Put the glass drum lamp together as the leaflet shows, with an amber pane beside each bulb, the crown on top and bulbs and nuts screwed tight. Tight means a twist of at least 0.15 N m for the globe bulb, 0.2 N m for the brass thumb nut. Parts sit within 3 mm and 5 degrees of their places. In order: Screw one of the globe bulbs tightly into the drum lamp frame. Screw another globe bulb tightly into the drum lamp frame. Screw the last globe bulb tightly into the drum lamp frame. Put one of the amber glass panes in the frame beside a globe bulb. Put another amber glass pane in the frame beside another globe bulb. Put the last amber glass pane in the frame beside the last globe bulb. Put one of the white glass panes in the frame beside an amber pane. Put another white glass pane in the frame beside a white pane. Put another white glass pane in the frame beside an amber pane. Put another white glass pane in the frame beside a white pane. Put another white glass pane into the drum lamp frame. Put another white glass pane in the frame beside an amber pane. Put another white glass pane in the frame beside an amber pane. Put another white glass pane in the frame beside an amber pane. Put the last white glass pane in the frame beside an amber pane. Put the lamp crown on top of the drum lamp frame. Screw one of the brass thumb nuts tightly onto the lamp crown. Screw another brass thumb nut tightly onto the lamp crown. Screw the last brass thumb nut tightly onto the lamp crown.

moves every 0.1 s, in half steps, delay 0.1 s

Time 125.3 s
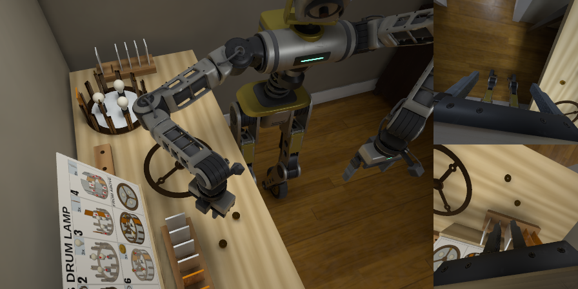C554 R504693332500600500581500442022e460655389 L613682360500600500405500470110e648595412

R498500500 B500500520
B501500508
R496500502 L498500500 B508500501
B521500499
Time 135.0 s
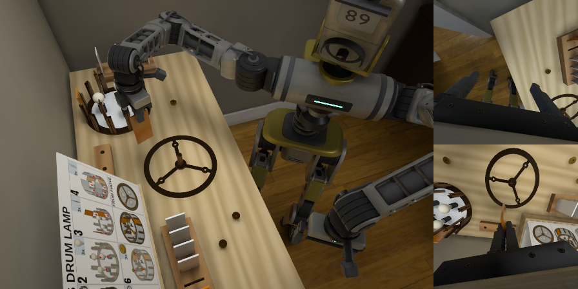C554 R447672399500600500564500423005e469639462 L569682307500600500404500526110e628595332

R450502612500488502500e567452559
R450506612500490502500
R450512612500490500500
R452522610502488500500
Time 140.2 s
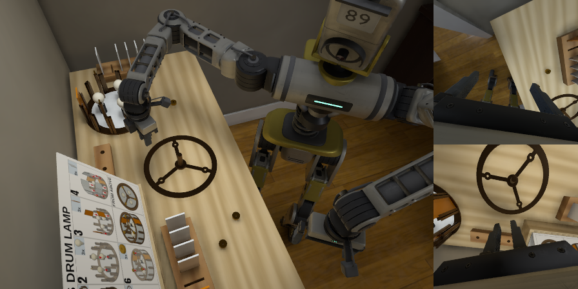C554 R451696391500600500564500423022e468638461 L569682307500600500404500526110e628595332

R550502384500510500500
R550502384500512500500
R552500384498512500500
R552500384498510500500
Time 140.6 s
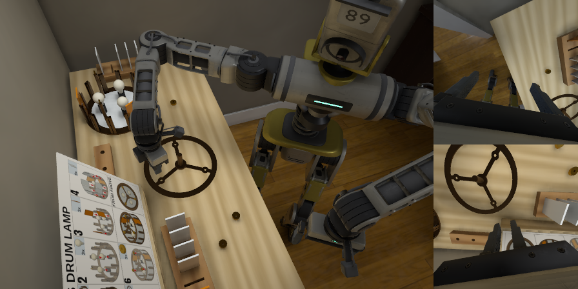C554 R461696365500600501557501418022e457642437 L569682307500600500404500526110e628595332

R550500384500510500500
R550500384500510500500
R549500382498510500500
R552498384498510500500
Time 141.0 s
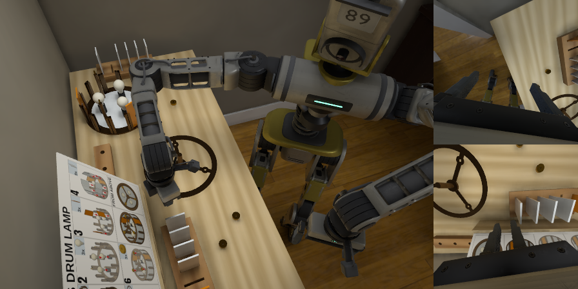C554 R472696340500600501551501414022e456646410 L569682307500600500404500526110e628595332

R550498384498510500500e539500381
R549500382498510500500e550498386
R549500382498510500500e562496387
R550500384498510500500
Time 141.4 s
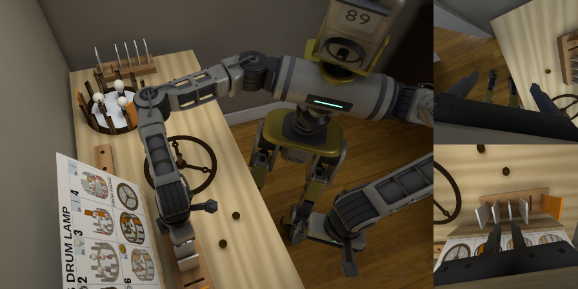C554 R483696315500600500544500410022e464647384 L569682307500600500404500526110e628595332

R546502390498510500500
R539510405498508500500
R529522428498506502500
R515528459
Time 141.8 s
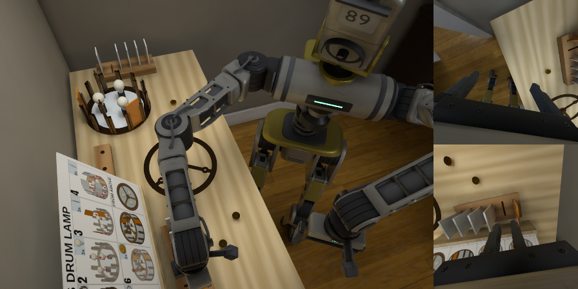C554 R494697292501600501537500407022e481646362 L569682307500600500404500526110e628595332

R503528484
R496516496
hold
R498500500
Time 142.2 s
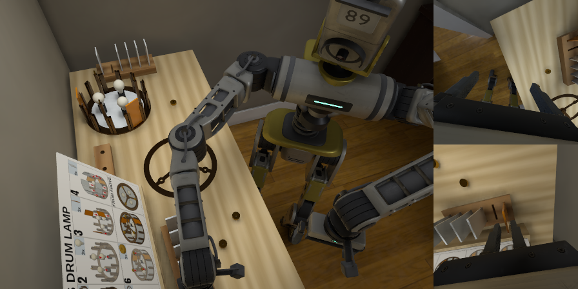C554 R496702286500600500536500407022e487648357 L569682307500600500404500526110e628595332

hold
hold
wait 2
R500516500
R500532498500500498500
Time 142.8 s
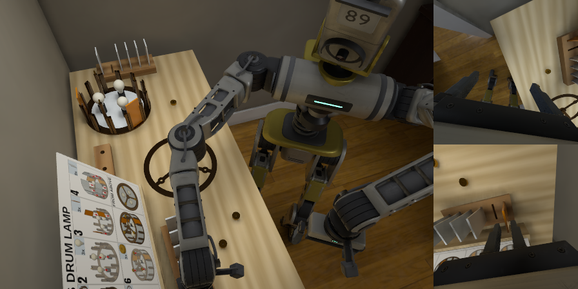C554 R496703286500600500536500407022e487648358 L569682307500600500404500526110e628595332

R500542498
R500542500
R500534502
R500522500
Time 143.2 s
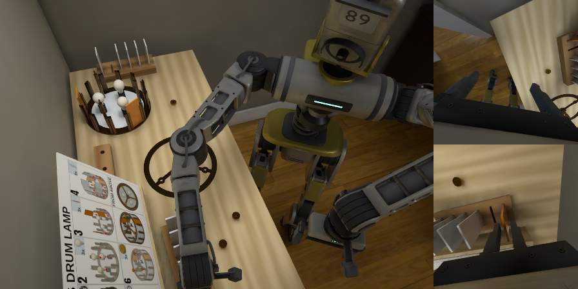C554 R496711286500600500536500407022e488652358 L569682307500600500404500526110e628595332

R500510498
R500504500
hold
R500500500500500500478
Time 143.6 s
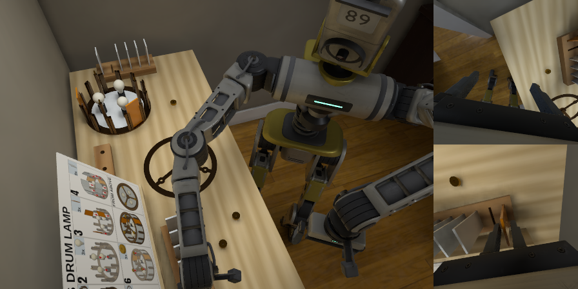C554 R496713286500600500536500407022e488653357 L569682307500600500404500526110e628595332

hold
hold
hold
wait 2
R500480500
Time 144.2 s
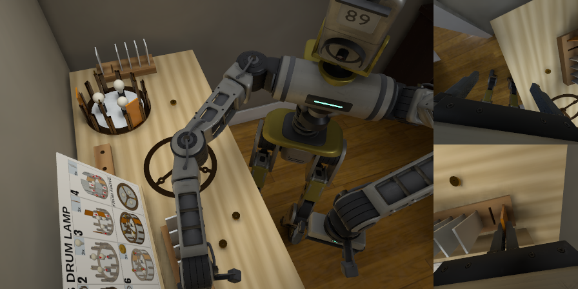C554 R495713286500600500536500407005e488653357 L569682307500600500404500526110e628595332

R500458500
R500434500
R500418500
R500412500
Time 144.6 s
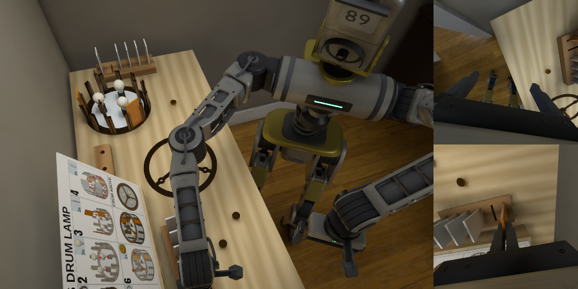C554 R496703286500600500536500407005e487649358 L569682307500600500404500526110e628595332

R498412502
R495414510
R490416523502502500500
R481426545502504500500
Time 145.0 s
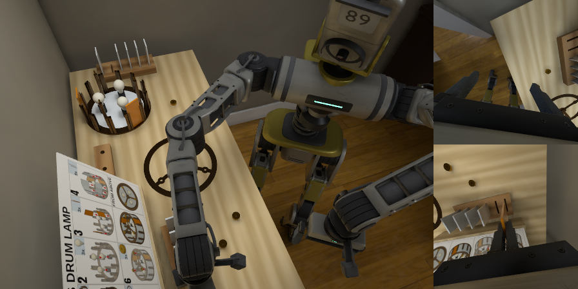C554 R495684287500600500536500407005e486640358 L569682307500600500404500526110e628595332

R473440566500506500500
R462462589500506500500
R454480606502506500500
R452494614502508498500
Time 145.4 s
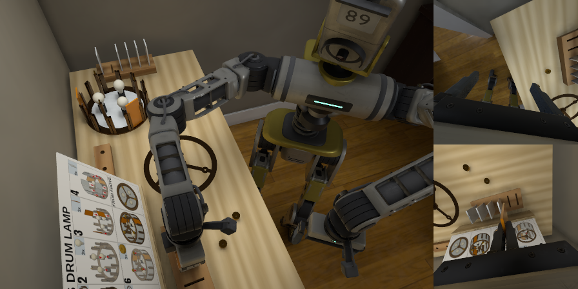C554 R488673303500600499532500405005e475636369 L569682307500600500404500526110e628595332

R452500614502508498500
R452502616502508500500
R452504616502508500500
R452508614502508500500
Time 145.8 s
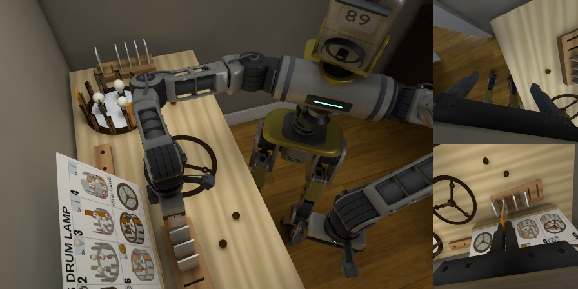C554 R478672328500600500526500403005e460638391 L569682307500600500404500526110e628595332

R452514614502508498500
R452518612500508498500
R452524612500508500500
R454532610502508500500
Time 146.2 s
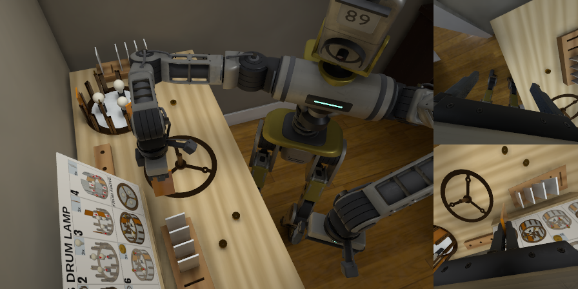C554 R468676352500600499520499402005e455641417 L569682307500600500404500526110e628595332

R456536608502508500500
R456540606502506500500
R457544599500506500500e536500608
R466548579500506500500e534502580
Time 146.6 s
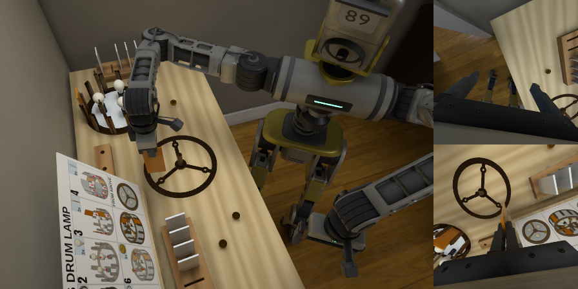C554 R458684375500600500515500401005e459641443 L569682307500600500404500526110e628595332

R478550554500504500500
R488544529
R497530510
R500514502
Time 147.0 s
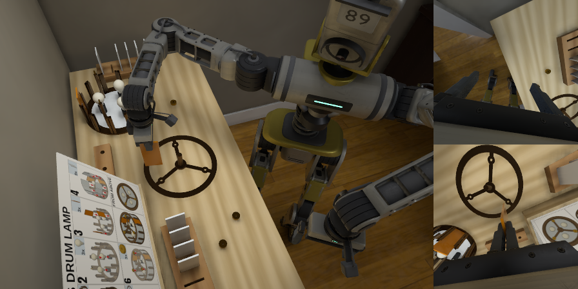C554 R454694386501600500513500401005e465641457 L569682307500600500404500526110e628595332

R500504500
hold
hold
B500500496
B500500483
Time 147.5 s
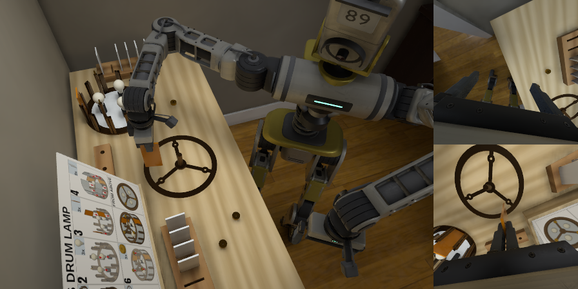C554 R454695386500600500513500401005e465641457 L569682307500600500404500526110e628595332

B500500466
R498500504500502500500 B500500450
L498500502 B500500440
B500500436
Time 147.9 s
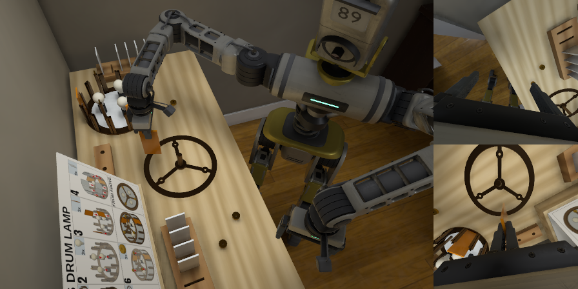C554 R451695401500600500500500400005e470641468 L556682309500600500407500537110e620595329

L498500500 B501500438
B501500446
B500500460
L502500500 B500500477
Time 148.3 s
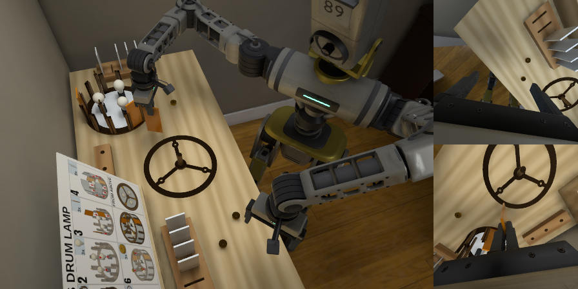C554 R450695425500600500483500401005e481641488 L537682316500600500415500553110e603595324

R502498498
R500498496 L504500498
hold
hold
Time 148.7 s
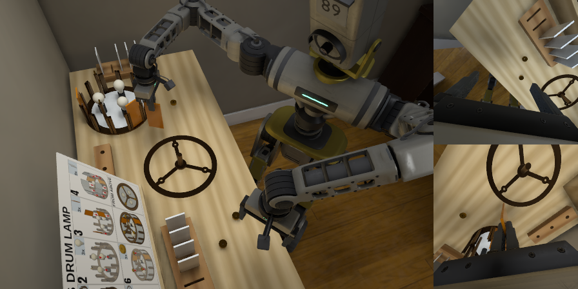C554 R451695428500600500481500402005e484641492 L536682317500600500416500555110e600595323

hold
hold
hold
R500482502
R496460506
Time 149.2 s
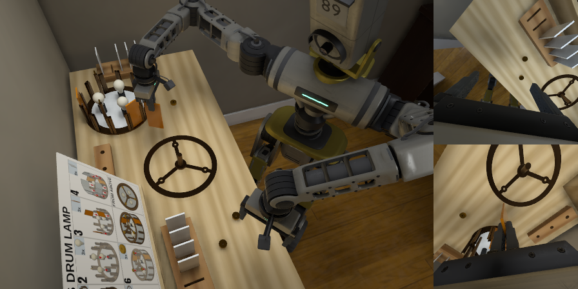C554 R451695428500600500480500402005e484641492 L536682317500600500416500555110e600595323

R487438519
R479424536
R466420555
R457426571e517480511
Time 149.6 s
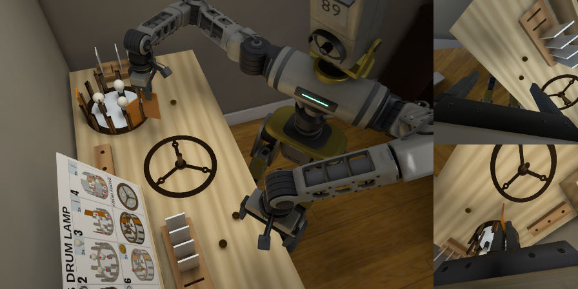C554 R448683432500600500480500402005e485641493 L536682317500600500416500555110e600595323

R450442584e525458516
R447456592e529446516
R443474596e531436512
R439488601e522446504
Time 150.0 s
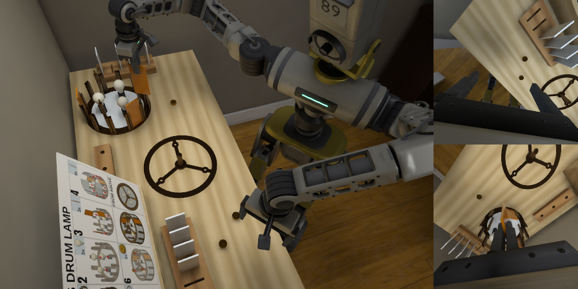C554 R438669450501600500480500402005e490633496 L536682317500600500416500555110e600595323

R437500601
R437508601
R439520599
R441530599502498502500
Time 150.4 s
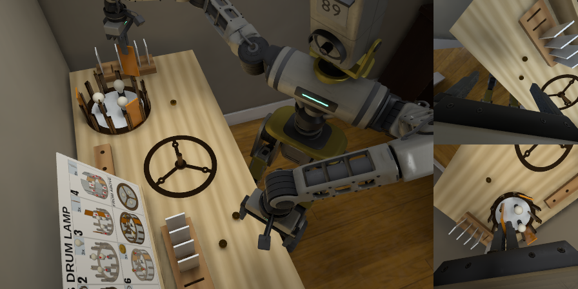C554 R425668471501600499481499402005e491626496 L536682317500600500416500555110e600595323

R443540594
R446546588
R461554565
R477560538
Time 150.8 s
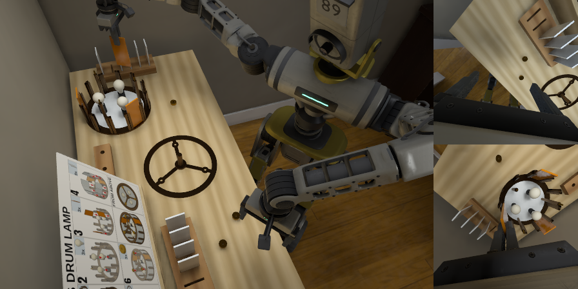C554 R413676492500600499481499402005e484629491 L536682317500600500416500555110e600595323

R489548517
R496532504
R500516500
hold
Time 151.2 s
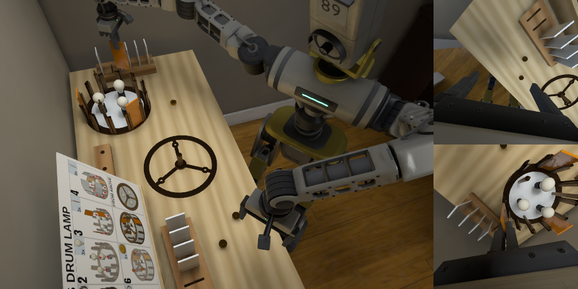C554 R410686497500600500481500402005e481632489 L536682317500600500416500555110e600595323

hold
hold
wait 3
R498512498
R496524498
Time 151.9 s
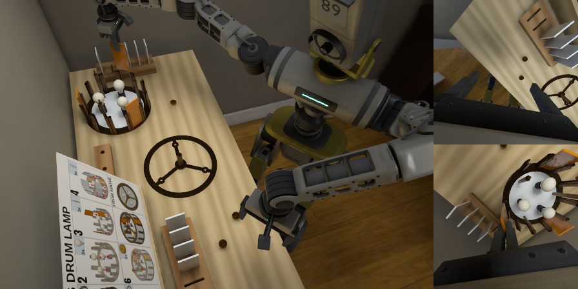C554 R410687497500600500481500402005e481633489 L536682317500600500416500555110e600595323

R496528498
R500526500
R502526502
R500530500
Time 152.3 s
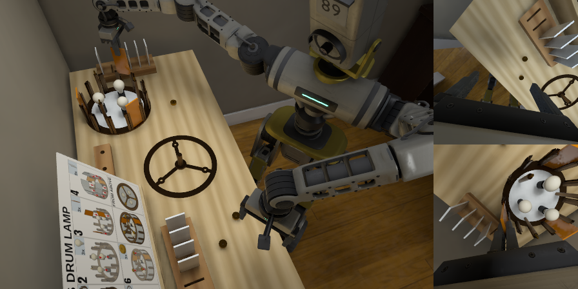C554 R409693497500600500481500402005e481634488 L536682317500600500416500555110e600595323

R498546500
R500560500e496522498
R500562500e494522496
R500554498
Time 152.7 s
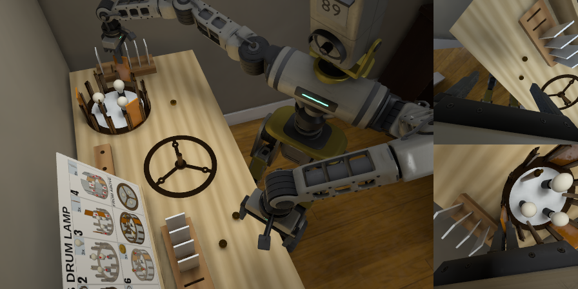C554 R409704497500600500481500402005e480637488 L536682317500600500416500555110e600595323

R500538500
R500526500
R500518500
R500516500
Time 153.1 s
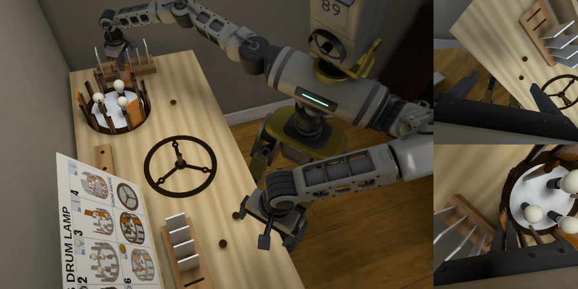C554 R409712497500600500481500402005e478639487 L536682317500600500416500555110e600595323

hold
hold
R500502500500500500510
hold
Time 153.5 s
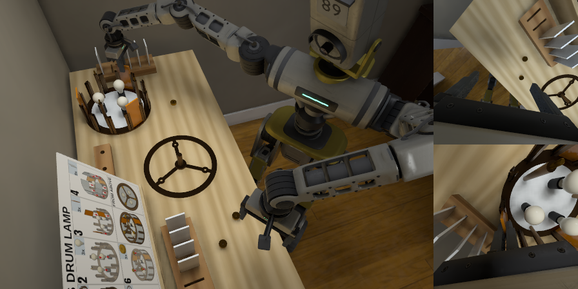C554 R409713497500600500481500402010e478639486 L536682317500600500416500555110e600595323

hold
R500494500
R500476500
R500458500
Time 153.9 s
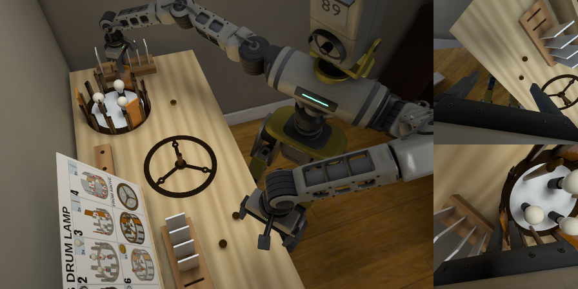C554 R409712497500600500481500402015e478639486 L536682317500600500416500555110e600595323

R503436492
R509426479500498500507
R524442446500494500500
R538468411500492500500
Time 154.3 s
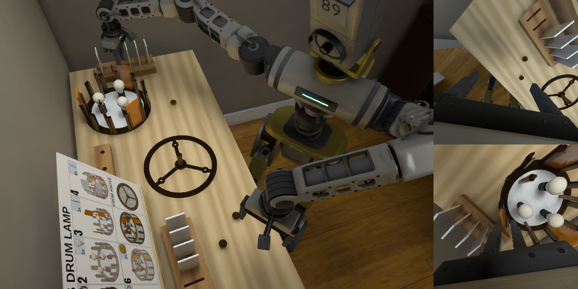C554 R410699494500600500482500402022e481635489 L536682317500600500416500555110e600595323

R546486390500490500500e530486524
R549496382498488500500
R549500380498488498500
R551502380498490498500
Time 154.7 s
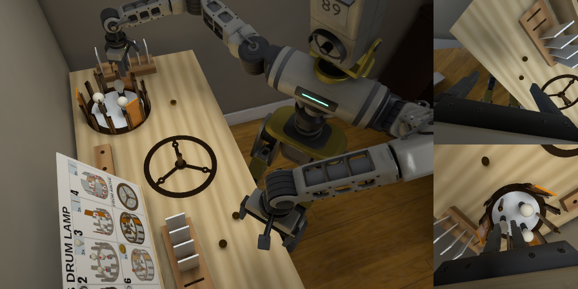C554 R420696470499600500491500400022e488631494 L536682317500600500416500555110e600595323

R551502380498490498500
R551502380500488498500e479510484
R551502380500488498500e470520478
R549502380498488500500
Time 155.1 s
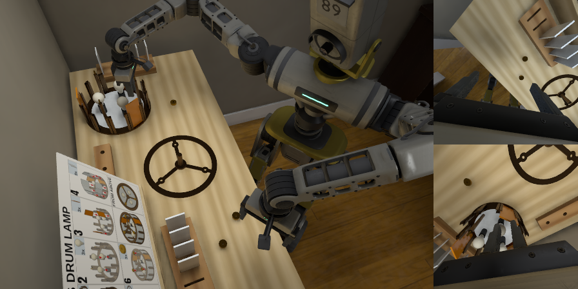C554 R431696444500600501499501400022e485631492 L536682317500600500416500555110e600595323

R549500380498488500500
R549502382500488498500
R549500382500488498500
R549500382500488500500
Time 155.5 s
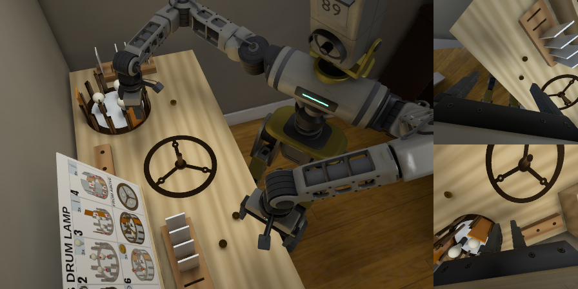C554 R441696419500600500508500400022e476636484 L536682317500600500416500555110e600595323

R549500382500488500500
R549500382498488500500
R549500382498490500500
R549500382500490500500
